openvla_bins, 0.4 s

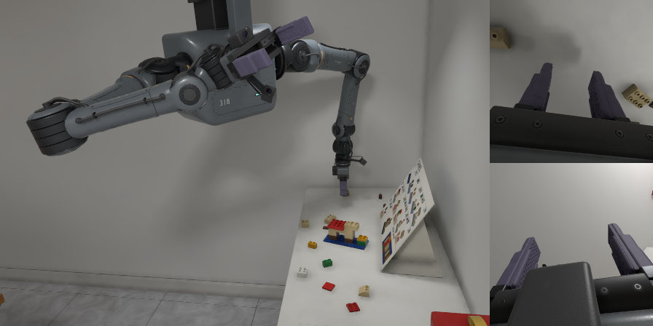R 62 -190 629, 53 1 -85, -67 61 -42, 94. L 444 123 1804, 9 94 34, -21 35 -91, 50. Base. Camera 848, -10 -94 -34

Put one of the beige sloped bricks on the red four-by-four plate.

128 128 128 128 128 128 255 151 114 197 124 107 120 135 128 128 128
